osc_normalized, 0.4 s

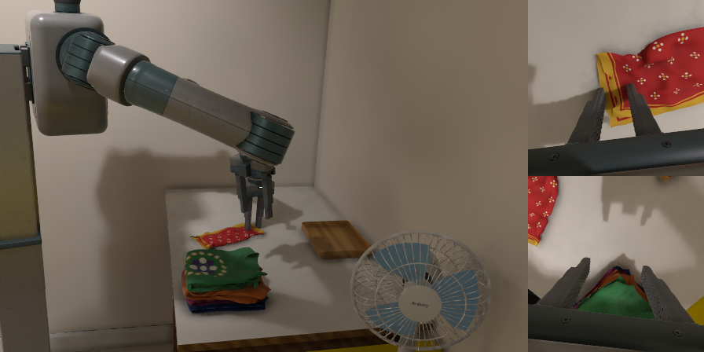R 519 -214 972, 14 -4 -99, 42 -90 9, 80. L 642 53 795, -3 -1 -100, -99 -12 3, 34. Base. Camera -101 -1444 1539, 44 84 -32, 89 -44 5

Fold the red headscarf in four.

[0.000, 0.000, 0.000, 0.000, 0.000, 0.000, -0.25, 0.000, -0.004, -0.006, 0.000, 0.000, 0.000, 0.50, 0.000, 0.000, 0.000]
